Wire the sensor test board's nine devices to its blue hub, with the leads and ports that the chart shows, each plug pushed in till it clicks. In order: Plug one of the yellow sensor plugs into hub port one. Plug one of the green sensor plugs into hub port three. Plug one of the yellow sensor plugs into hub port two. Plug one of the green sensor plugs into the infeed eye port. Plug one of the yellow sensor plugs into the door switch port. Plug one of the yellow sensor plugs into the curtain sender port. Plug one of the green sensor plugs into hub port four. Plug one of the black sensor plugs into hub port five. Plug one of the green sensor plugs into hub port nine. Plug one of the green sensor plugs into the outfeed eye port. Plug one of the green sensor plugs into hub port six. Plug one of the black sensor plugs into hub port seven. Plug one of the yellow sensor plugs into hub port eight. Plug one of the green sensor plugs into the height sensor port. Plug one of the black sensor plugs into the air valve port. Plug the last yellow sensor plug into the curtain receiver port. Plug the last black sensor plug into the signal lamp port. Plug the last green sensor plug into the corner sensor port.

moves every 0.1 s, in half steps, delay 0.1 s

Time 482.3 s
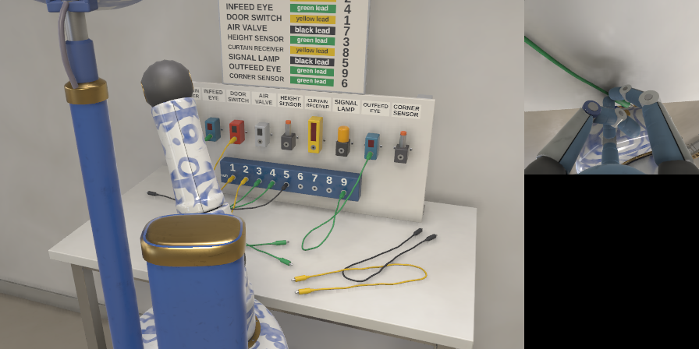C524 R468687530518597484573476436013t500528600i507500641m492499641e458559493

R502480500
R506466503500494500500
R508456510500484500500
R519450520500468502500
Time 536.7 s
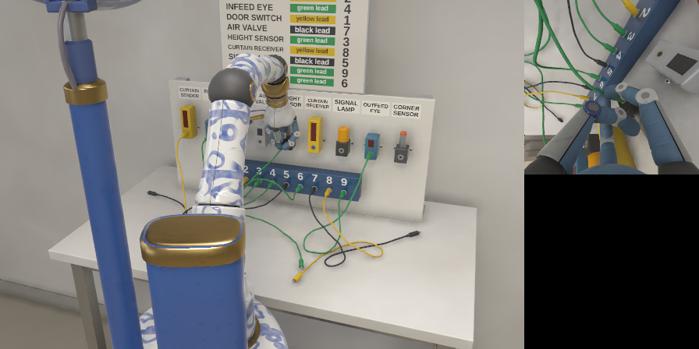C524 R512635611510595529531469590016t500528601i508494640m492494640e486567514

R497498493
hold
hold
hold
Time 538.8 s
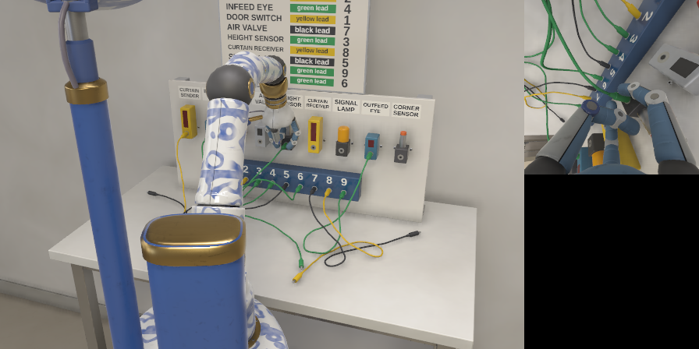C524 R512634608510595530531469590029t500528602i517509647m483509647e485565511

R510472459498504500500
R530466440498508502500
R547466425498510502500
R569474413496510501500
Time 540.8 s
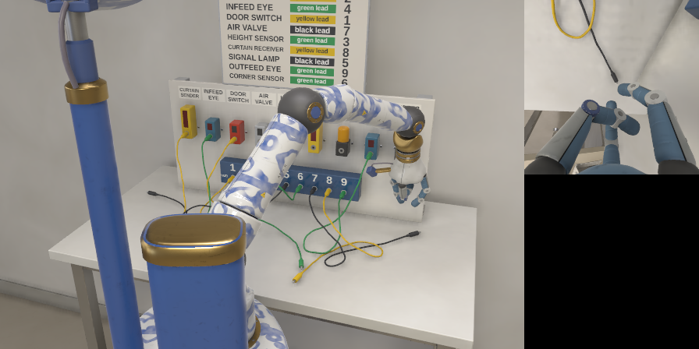C524 R596662568512597522550475583028t500528602i517509647m483509647e521577509

R546572556500512498500
R531552542500508498500
R519532530500506498500
R509516516
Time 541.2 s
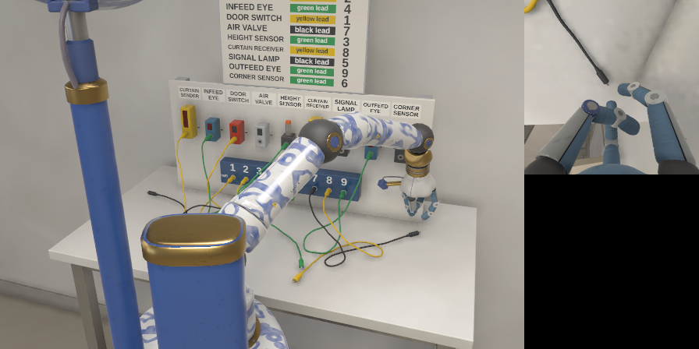C524 R605675578513597519556477580028t500528603i517509647m483509647e531597518

hold
hold
hold
hold
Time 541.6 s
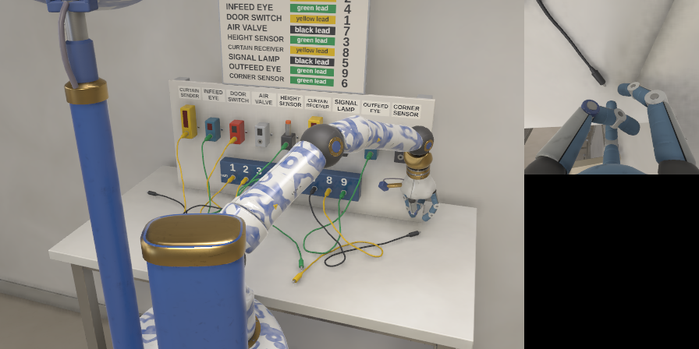C524 R605677579514597520556476579028t500528602i517509647m483509647e532600519

hold
hold
hold
R487506492498516502500
R475516481495536503500
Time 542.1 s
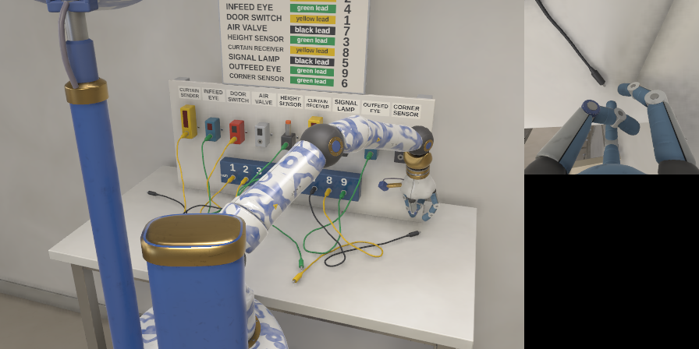C524 R605677579514597519557476579028t500528602i517509647m483509647e532600519

R464526475495550505500
R462534473495552507500
R475534481495536505500
R489528492495516503500
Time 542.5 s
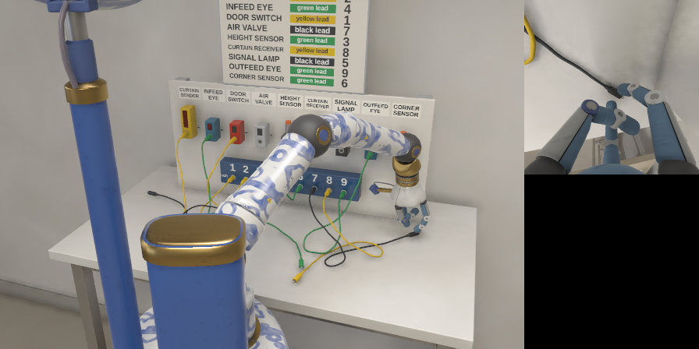C524 R599682574515598512579481559028t500528602i517509647m483509647e526595522

R496516497498504502500
hold
hold
hold
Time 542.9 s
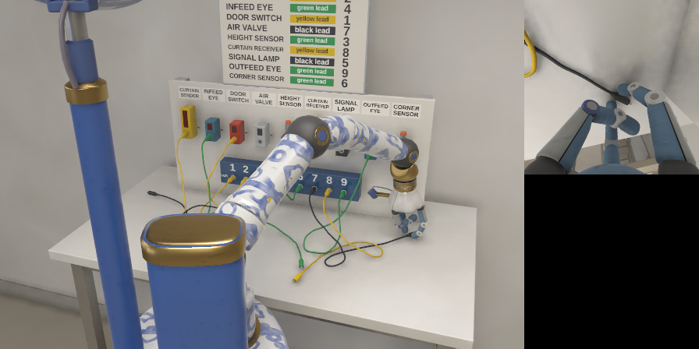C524 R597686573514599510583483553028t500528602i517509647m483509647e525596523

hold
R500502500
hold
R502504500
R500504500
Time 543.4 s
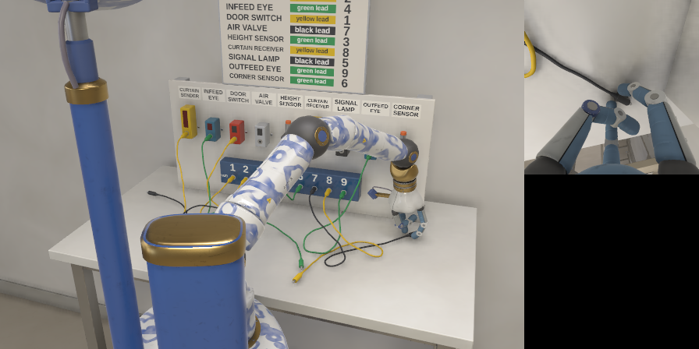C524 R597686573514599510583483553028t500528603i517509647m483509647e525597523

R500504500
R500504502
R500504500i500501500
R500500500m501500500
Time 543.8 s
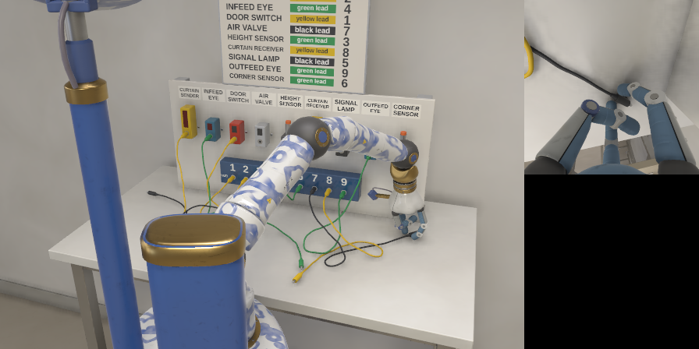C524 R598687573514598510583483553028t500528602i517509647m483509647e525597523

Rm501501500
Ri500502500
Ri500501500
hold
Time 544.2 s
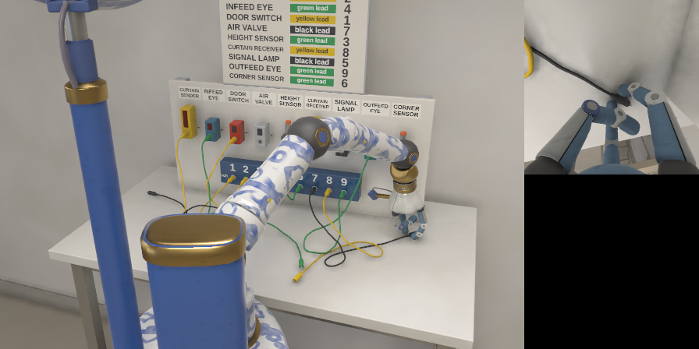C524 R598687573514599510583483553028t500528602i516510647m484510647e525597523

Ri500499500
Rm499499500
R500498500500502500500
R500496498
hold
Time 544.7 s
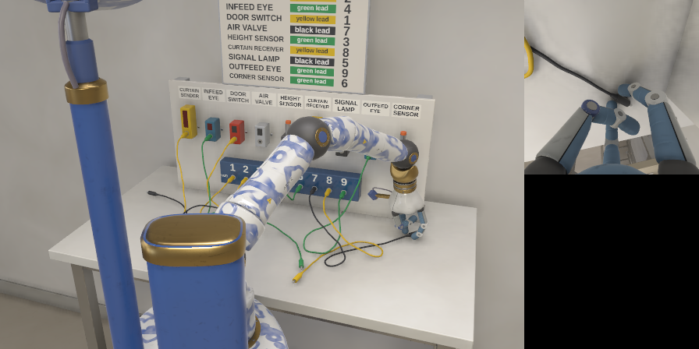C524 R598687573514599510583483553028t500528603i516510647m483509647e525597523

hold
R500500500m500501500
hold
Ri493495500m508496500
Ri485491492m515492492
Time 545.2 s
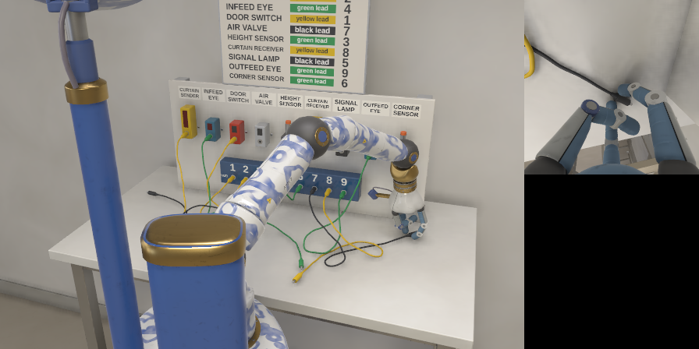C524 R598686573514599509583483552028t500528602i516510647m483510647e525597523

Rm515492492
Ri485492491m514492491
Ri485494490m515494490
Ri484496490m516496490
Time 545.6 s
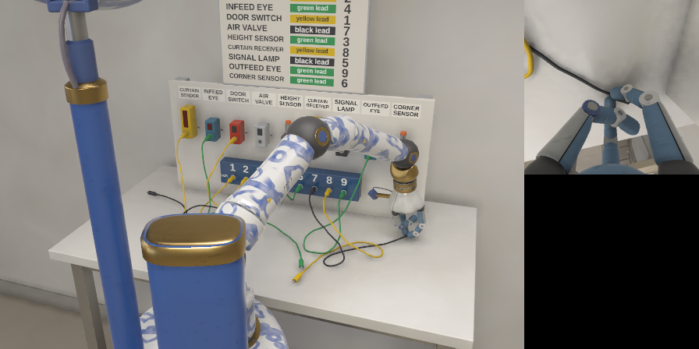C524 R598686573514599509583483552014t500528603i508501643m492501643e525597523

Rt500500498i485499491m515498491
Rt500500497
hold
hold
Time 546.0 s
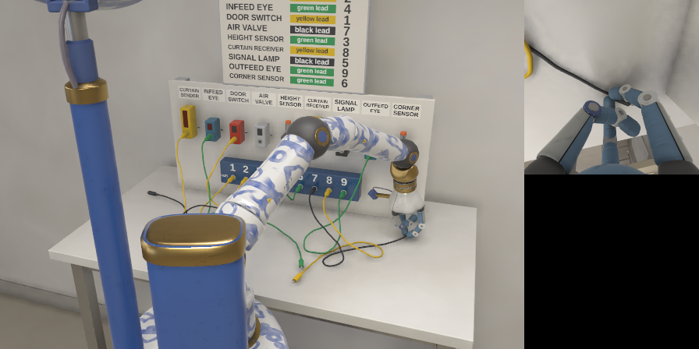C524 R598686573514599509583483552013t500528600i507500642m492500642e525597523

hold
R500490500
R500480498
R502468490
R504458480
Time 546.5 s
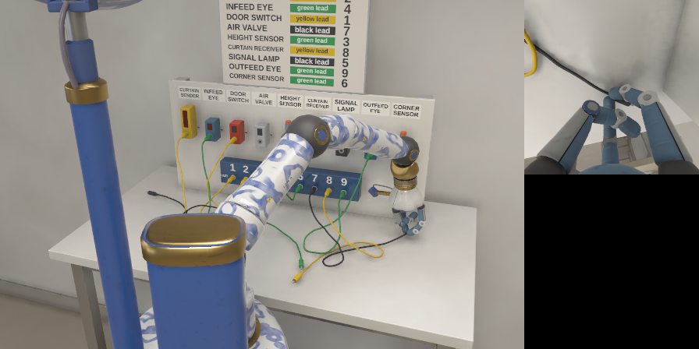C524 R598684572514598510583483552013t500528600i507500642m492500642e525596523

R500446467500494500500
R492436454500488502500
R475426447497480504500
R457418445495474503500
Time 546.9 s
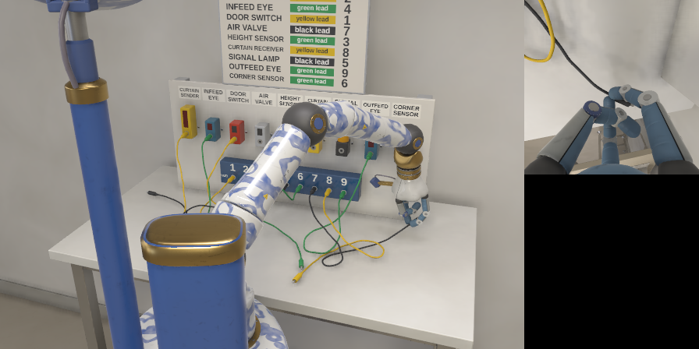C524 R597672565514599511580483557013t500528600i507500642m492500642e523587518

R439412454495470503500
R425408465495470505500
R415408484495472505500
R408412501495476505500
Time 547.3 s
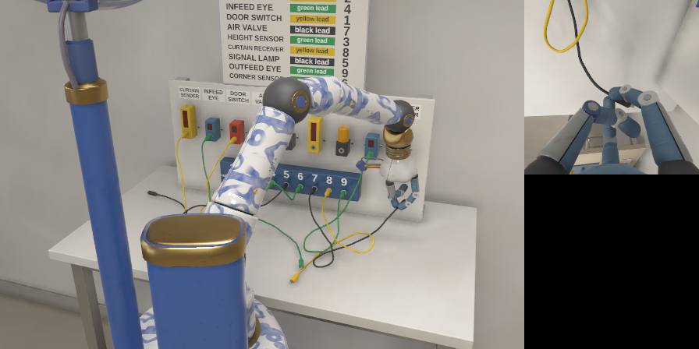C524 R584653556510599511567485573013t500528600i507500642m492500642e513571507

R403420516495480503500
R401430530495484503500
R396440543497488504500
R396448554497492504500
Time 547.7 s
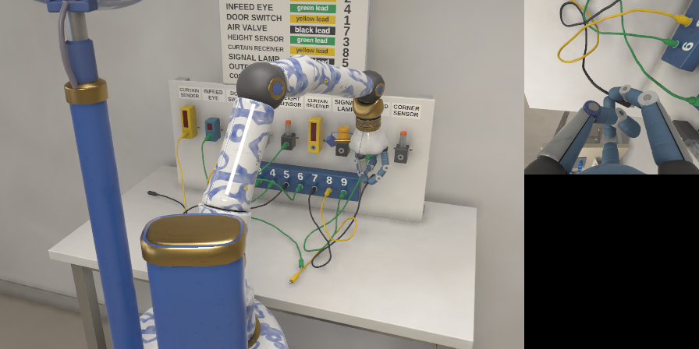C524 R563637561507599510557488582012t500528600i507500642m492500642e501562500

R395456560498494502500
R394464565498494502500
R394472567500494502500
R393480569500494502500
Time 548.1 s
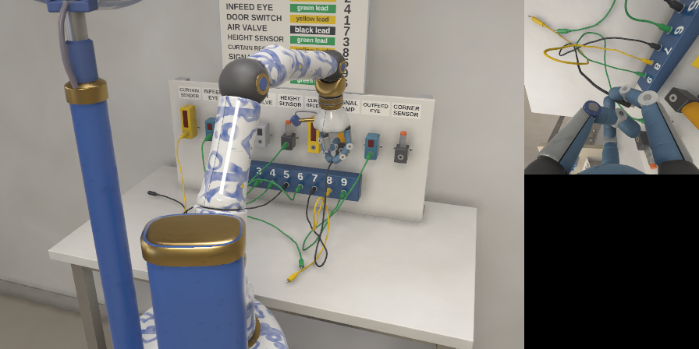C524 R544629572506599509553489584012t500528600i507500642m492500642e493560500

R394486567500494502500
R391490569498492502500
R392496567498490502500
R390502565500490502500
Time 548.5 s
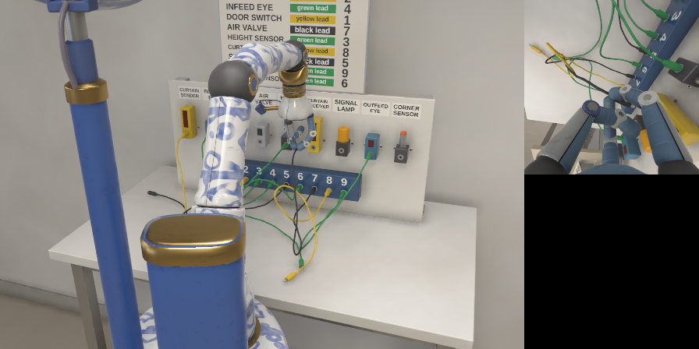C524 R519626588505600508548491587012t500528600i507500642m492500642e487562506

R389504560500488502500
R389506558500486502500
R398514556500484502500
R413520553500484502500
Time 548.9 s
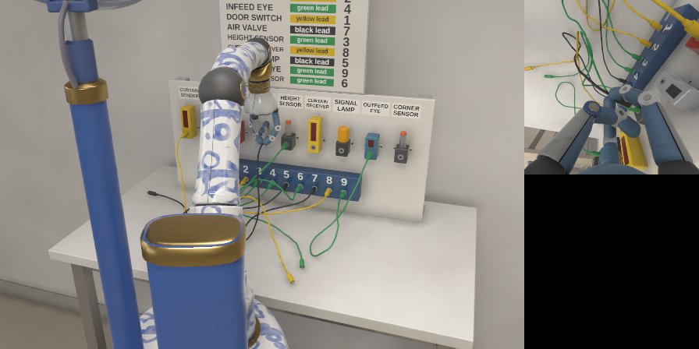C524 R496627601504600507540492591012t500528600i507500642m492500642e481568515

R439522545500488500500
R464524540500492500500
R487520528
R499514518
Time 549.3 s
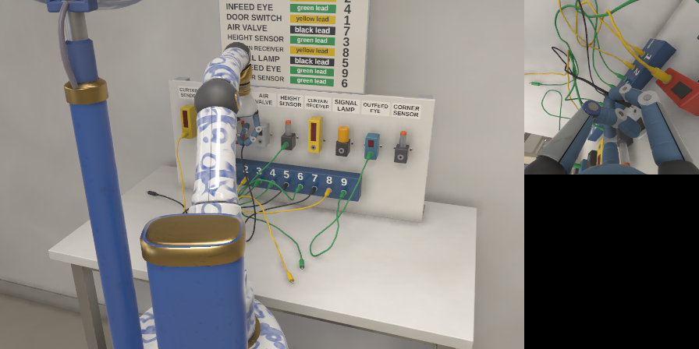C524 R484632610503600507533493594012t500528600i507500642m492500642e477576524

R502506509
hold
hold
hold
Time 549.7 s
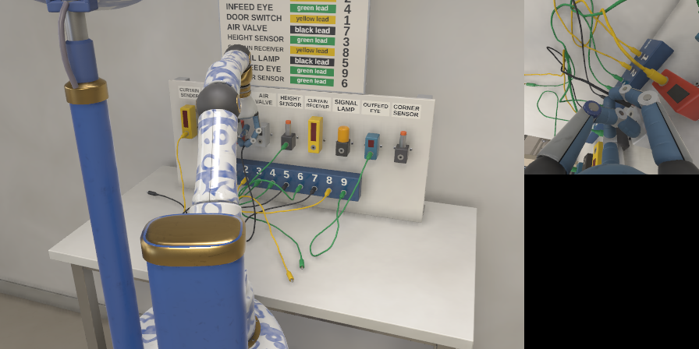C524 R484633612503600507533493594012t500528600i507500642m492500642e477579527

hold
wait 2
R514502501
R528506503500502502500
R532508504
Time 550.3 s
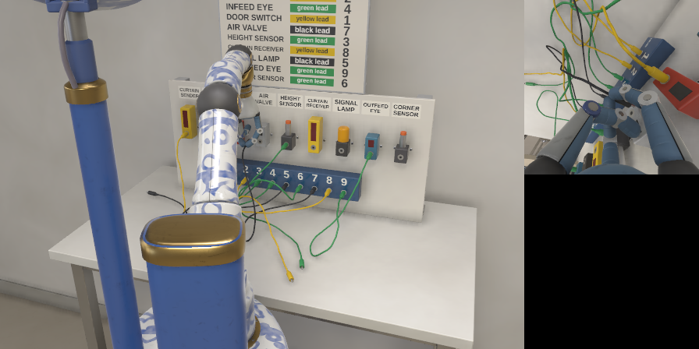C524 R486634612503600507533492594012t500528600i507500642m492500642e478579527

R526506503
R518504503
R511504504
R509506506
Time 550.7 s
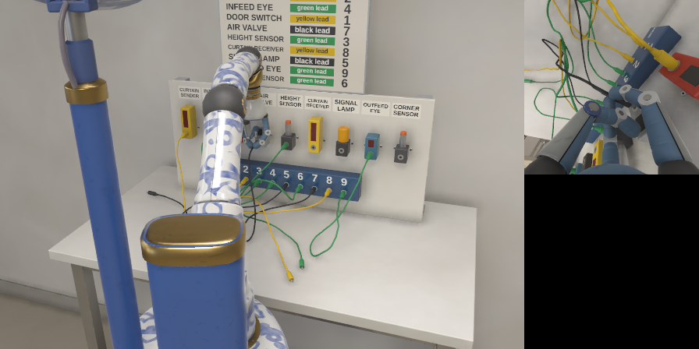C524 R491635613502600507534493594012t500528600i507500642m492500642e481580528

R507506505
R505502507502500498500
R501498506509500496500
R501496506515502495500
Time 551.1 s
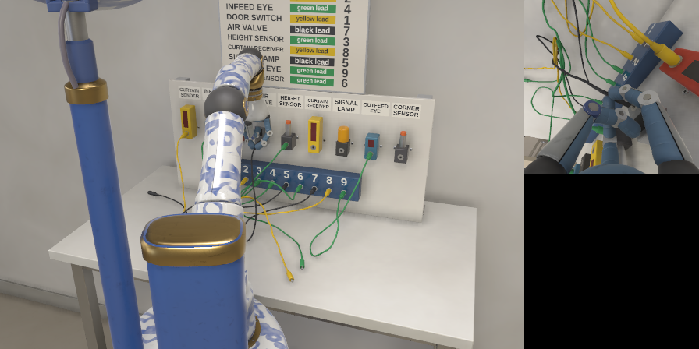C524 R492636614502600508534492594013t500528600i507499642m492499642e481581529

R501494504520500494500
R501494504513500494500
hold
hold
